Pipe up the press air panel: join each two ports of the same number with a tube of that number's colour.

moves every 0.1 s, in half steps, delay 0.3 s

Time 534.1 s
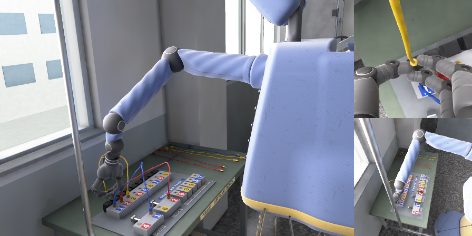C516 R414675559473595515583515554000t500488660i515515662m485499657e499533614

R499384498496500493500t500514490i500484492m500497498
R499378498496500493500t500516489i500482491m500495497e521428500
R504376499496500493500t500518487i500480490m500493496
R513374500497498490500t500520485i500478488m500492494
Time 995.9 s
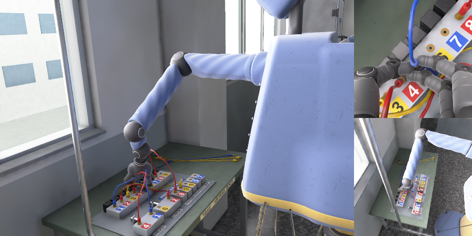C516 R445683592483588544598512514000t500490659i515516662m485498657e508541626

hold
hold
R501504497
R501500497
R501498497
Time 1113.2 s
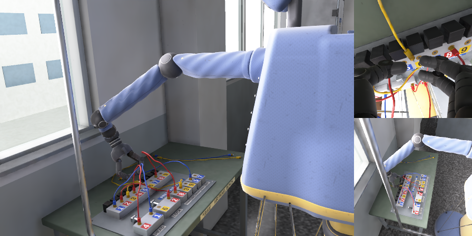C516 R441674604549585481568476569020t500478658i515521660m485520660e494539608

R503498497
hold
hold
hold
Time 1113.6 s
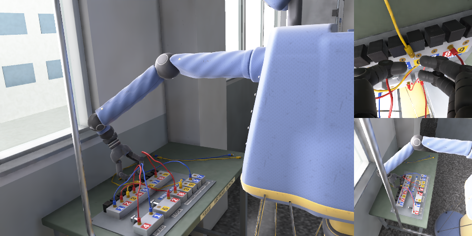C516 R442674603552584483565474572020t500478659i515521660m485520660e492540605

hold
R505498496
hold
hold
hold
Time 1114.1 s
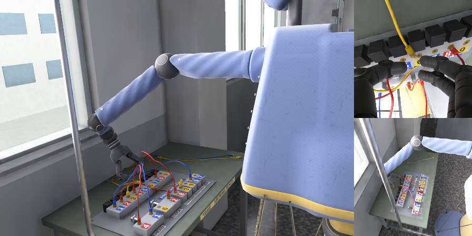C516 R442674603552584483565474571020t500478658i515521660m485520660e492540605

R503510495498498501500
R503524495496498501500
R503526495496498501500
R503522497
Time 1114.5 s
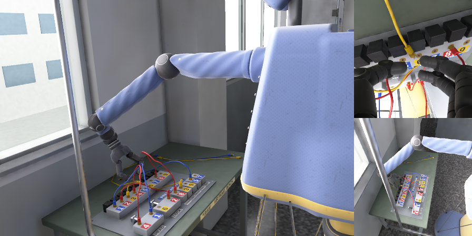C516 R442676602552584483565475572020t500478659i515521660m485520660e492541605

R503518497
R503512497
R503504497
hold
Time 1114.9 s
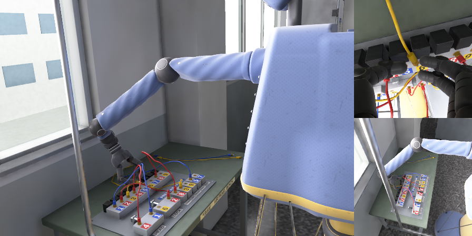C516 R442681602552584482564477573020t500478659i515521660m485520660e491545604

hold
R501500497t500505500i500496500m500496500
Rt500506500i500495500m500495500
R503500497i500495500m500495500
Rt500503500i500495500m500495500
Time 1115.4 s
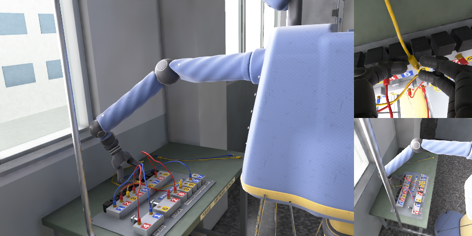C516 R442682602551584482564477573020t500478658i515521660m485520660e491546603

Rt500503500i500495500m500495500
Rt500503500m500495500
Rt500503500i500496501m500495500
Rt500499500i500500501m500495500
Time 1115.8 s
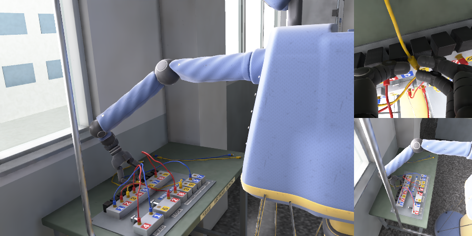C516 R442683602551584482564476573009t500484659i515516660m485514660e491546604

Rt500504497i500496498m500497498
Rt500512491i500490494m500491493
Rt500521485i500482490m500485489
Rt500522485i500480489m500486491
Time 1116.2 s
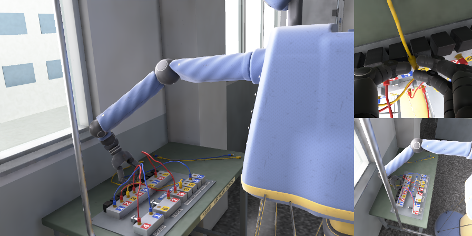C516 R442682602551584482564476573004t500485659i515515660m485509660e491546604

R503500497498500501500t500519487i500479489m500491496
Ri500478489m500490495
hold
hold
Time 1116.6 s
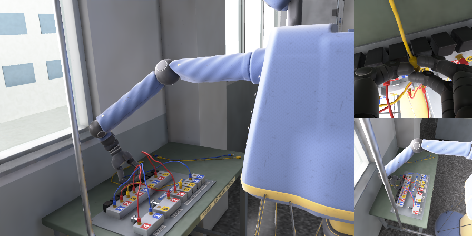C516 R442683602551584482564477573000t500490657i515515659m485501655e491546604

hold
hold
R503486497t500517488i500480490m500492495
R504474499501500504500t500514491i500483492m500495497
R499474504505504515500t500512492i500485493m500496497
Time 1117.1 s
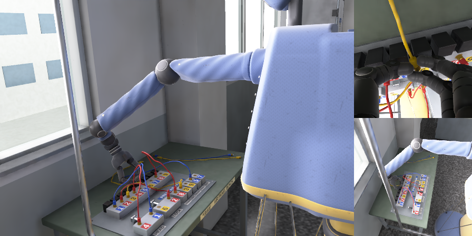C516 R442683602551584481564477573000t500490657i515515659m485500656e491546604

R495478510508508527500t500509494i500487494m500499499e564456591
R492482513509512537500t500508495i500488495m500500499e581458605
R486482510511514541500i500488494m500499499
R481480514514514544500t500509494i500487494
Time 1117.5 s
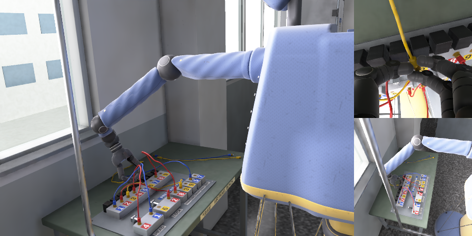C516 R441679603544588483567480571000t500490658i515515660m485500656e500538617

R486492510515514541500
R485494513515514541500t500508494m500499499
R486500515514512540500t500508495
R488504516516512537500
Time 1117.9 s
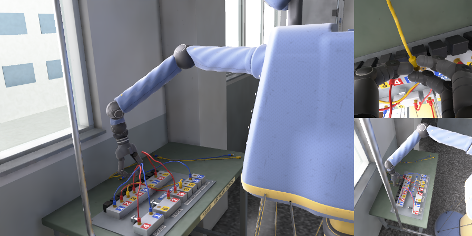C516 R437676607514598489577496563000t500489658i515515660m485501656e519531637

R490506516517512535500i500488494e555526542
R492506515514512531500
R495504512512510526500
R497504505510506518500
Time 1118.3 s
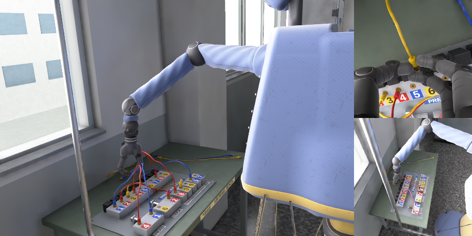C516 R433677611485599501582511556000t500489658i515514660m485501656e532533648

R498500501
Rt500505497i500490495m500501501
hold
hold
